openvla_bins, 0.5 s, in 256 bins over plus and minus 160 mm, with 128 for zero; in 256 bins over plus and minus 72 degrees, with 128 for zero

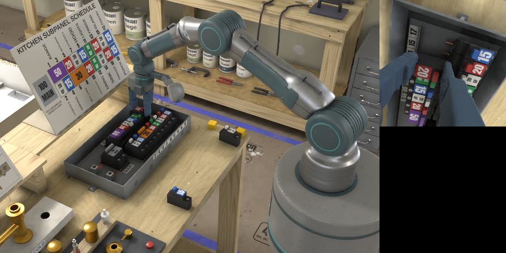R -159 -56 1884, 0 78 62, 87 31 -39, 45. Base. Camera 2065, 0 -79 -62

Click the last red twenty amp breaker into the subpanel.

128 142 138 128 128 128 100 128 128 128
